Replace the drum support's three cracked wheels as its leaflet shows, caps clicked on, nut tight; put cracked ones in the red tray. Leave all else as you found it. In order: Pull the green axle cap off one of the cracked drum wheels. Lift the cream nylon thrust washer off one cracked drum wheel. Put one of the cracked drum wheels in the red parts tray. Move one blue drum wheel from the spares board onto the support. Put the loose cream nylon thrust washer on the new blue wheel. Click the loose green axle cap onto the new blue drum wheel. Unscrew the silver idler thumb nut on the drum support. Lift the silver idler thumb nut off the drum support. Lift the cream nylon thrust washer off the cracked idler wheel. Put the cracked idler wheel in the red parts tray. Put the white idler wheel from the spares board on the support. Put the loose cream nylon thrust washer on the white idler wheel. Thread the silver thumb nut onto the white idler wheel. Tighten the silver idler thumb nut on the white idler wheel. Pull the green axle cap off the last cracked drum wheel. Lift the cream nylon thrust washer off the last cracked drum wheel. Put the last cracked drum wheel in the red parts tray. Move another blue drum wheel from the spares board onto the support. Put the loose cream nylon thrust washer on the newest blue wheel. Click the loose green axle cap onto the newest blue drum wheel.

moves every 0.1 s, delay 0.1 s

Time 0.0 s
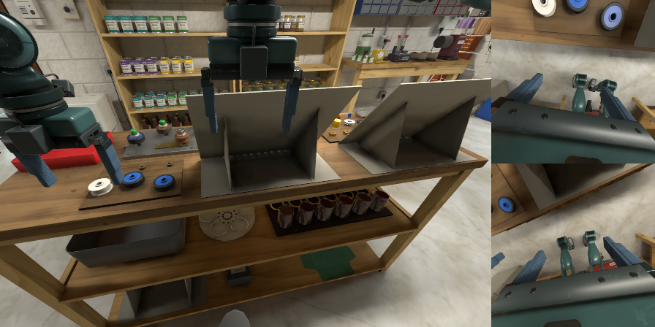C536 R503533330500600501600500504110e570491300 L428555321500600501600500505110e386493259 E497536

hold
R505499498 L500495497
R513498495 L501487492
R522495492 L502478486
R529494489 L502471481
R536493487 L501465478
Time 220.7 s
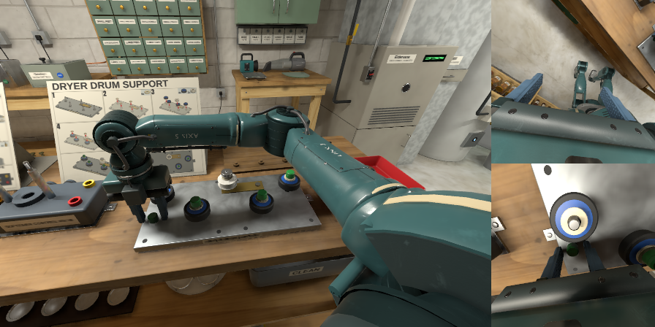C535 R447587331500600500599500515040e520540345 L405520248500600500580500560110e401487177 E463534

hold
R500499500500500500460
hold
hold
hold
hold
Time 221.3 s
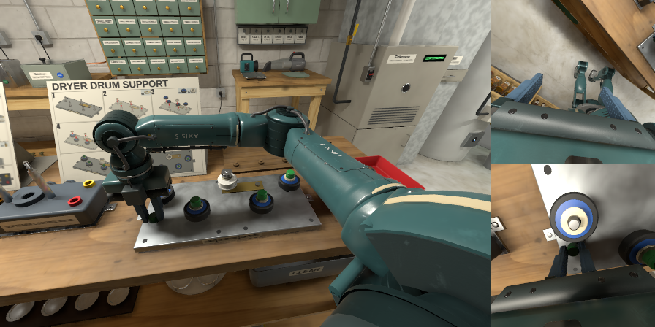C535 R447587331500600500599500515022e520540345 L405520248500600500580500560110e401487177 E463534

hold
R500496500
R500488500
R499479500
R499472500
R500469503
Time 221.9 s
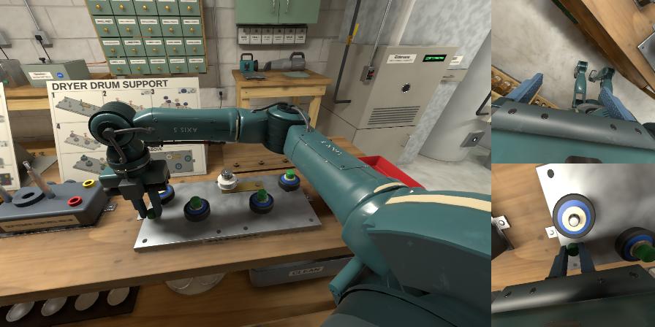C535 R447582331500600500599500515021e520538345 L405520248500600500580500560110e401487177 E463534

R501469508
R502475515
R502485523
R503494525
R503500523
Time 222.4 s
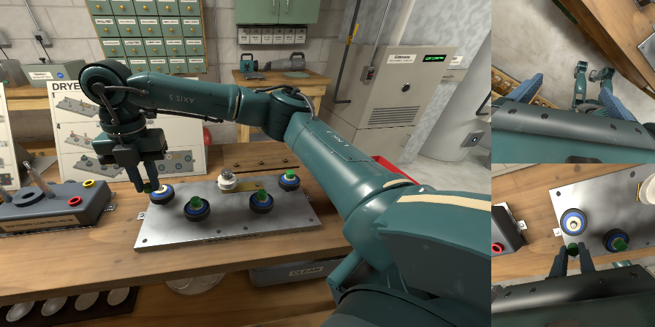C535 R448568338500600500599500515021e520531345 L405520248500600500580500560110e401487177 E463534

R502503517
R500505510
R500505504
R500503501
hold
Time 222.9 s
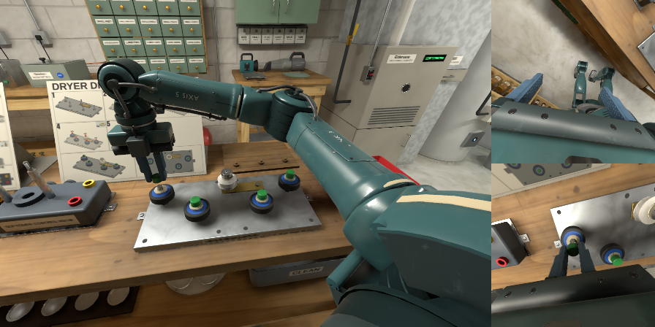C535 R449569345500600500599500515021e521532345 L405520248500600500580500560110e401487177 E463534

hold
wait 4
R500506500
R500512500
R500514501500501500500
R500512500
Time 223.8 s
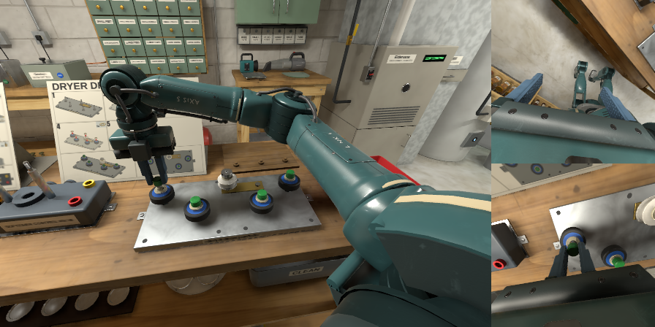C535 R449572345500600500599500515021e522533345 L405520248500600500580500560110e401487177 E463534

R500509500
R500507500
R500508501
R500509501
R500509501
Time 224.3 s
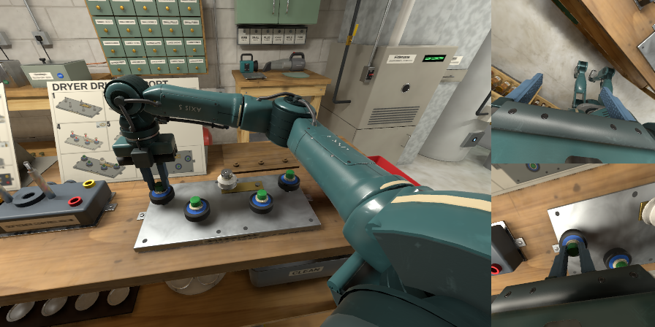C535 R448575345500600500599500514021e522535346 L405520248500600500580500560110e401487177 E463534

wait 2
R500505501
R501501501
R500499501
R500498501
hold
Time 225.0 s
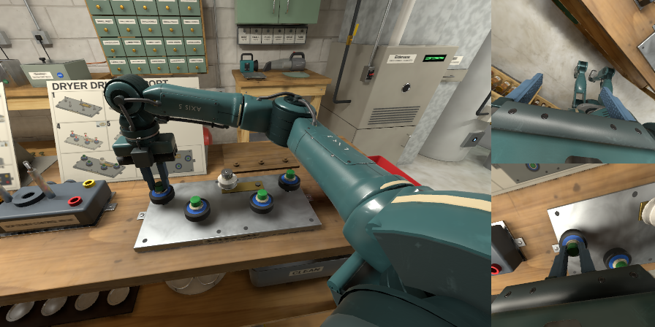C535 R449575345500600500599500514021e522535345 L405520248500600500580500560110e401487177 E463534

hold
hold
R500500500
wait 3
R500500500500500500540
R500500500500500500540
R500500500500500500540
R500500500500500500540
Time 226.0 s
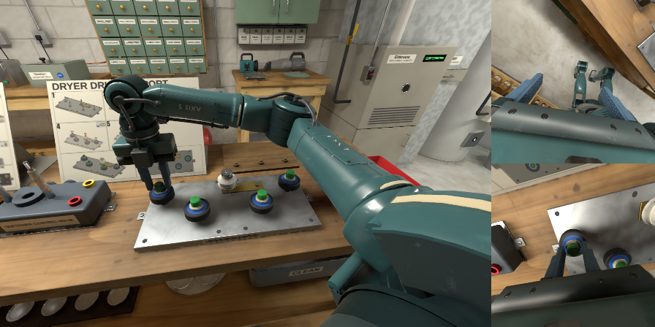C535 R449575345500600500599500514035e522535345 L405520248500600500580500560110e401487177 E463534

R500500500500500500536
hold
hold
hold
hold
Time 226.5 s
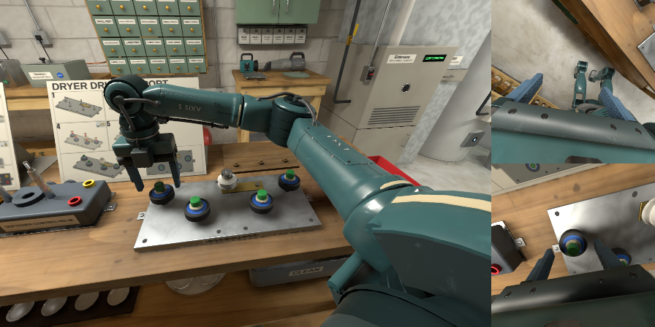C535 R449575345500600500599500514076e522535345 L405520248500600500580500560110e401487177 E463534

hold
R500497500
R500488500
R500478501
R500472501e498480497
R501469500e500475496
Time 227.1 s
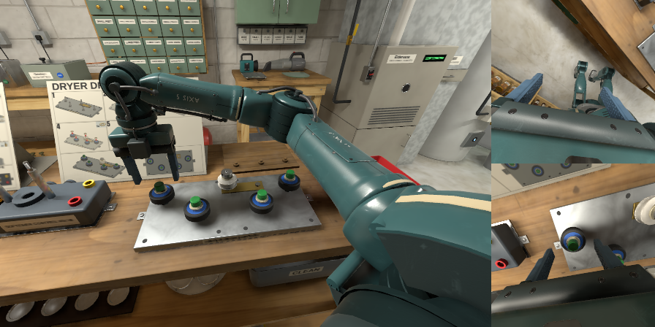C535 R449569345500600500599500514076e521532345 L405520248500600500580500560110e401487177 E463534

R502467500e500473495
R506467500e505469494
R515471501e515471496
R525478502e524482500
R533487503e532492504
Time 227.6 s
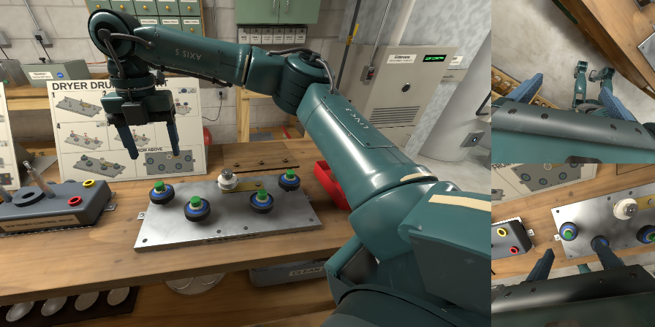C535 R454552346500600500599500514076e524517343 L405520248500600500580500560110e401487177 E463534

R537494503e537492503
R535498502e535493501
R529500501e529499501
R524502502
R518503502
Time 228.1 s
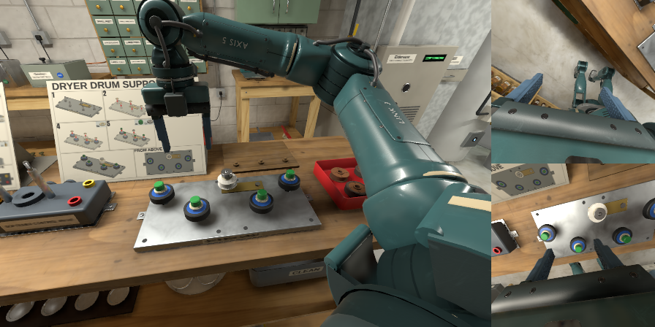C535 R471549347499600500599501514076e542513344 L405519248500600500580500560110e401487177 E463534

R511505501
R505505500
hold
hold
R500500500
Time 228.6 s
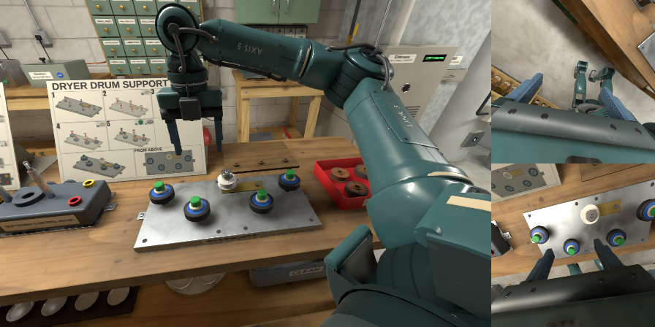C535 R476551347500600500599500514076e548515344 L405519248500600500580500560110e401487177 E463534

hold
hold
hold
hold
hold
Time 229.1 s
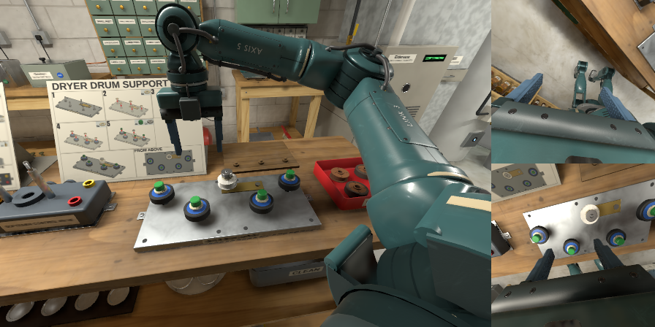C535 R476551347500600500599500514076e548515344 L405519248500600500580500560110e401487177 E463534

hold
hold
hold
hold
hold
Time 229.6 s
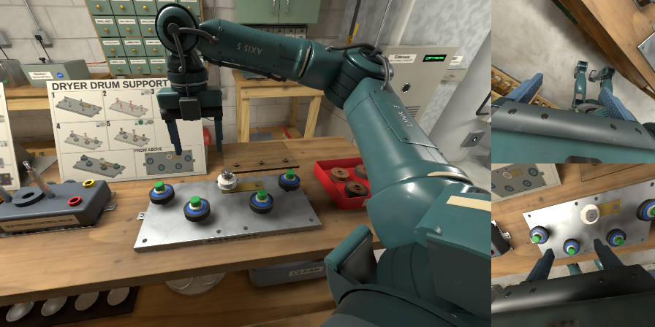C535 R476551347500600500599500514076e548515344 L405519248500600500580500560110e401487177 E463534

done
